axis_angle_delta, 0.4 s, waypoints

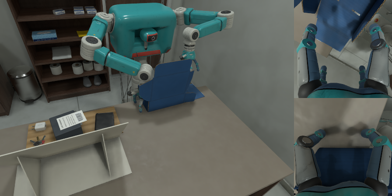R 503 -171 833, 0 4 -100, -71 70 2, 97, tips 0 -55 123, 56 0 123, 0 56 123, -54 0 123. L 420 137 951, 16 1 -99, -26 -96 -5, 126, tips 0 73 123, 73 0 123, 0 -73 123, -73 0 123. Base. Camera 1187 -490 1531, -68 33 -65, 39 92 6

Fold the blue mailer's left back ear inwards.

right position: -0.1 0.0 -1.5; rotation: -0.98 0.17 -0.06 1.8; gripper: 8.1; thumb: 0.0 0.0 0.0; index: 0.0 0.0 0.1; middle: 0.0 -0.7 0.2; ring: -1.0 0.0 0.0
left position: 0.8 -1.2 0.1; rotation: 0.40 0.39 0.83 1.8; gripper: 12.6; thumb: 0.0 0.0 0.0; index: 0.0 0.0 0.0; middle: 0.0 0.0 0.0; ring: 0.1 0.0 0.0
base: 0.0 0.0 0.0
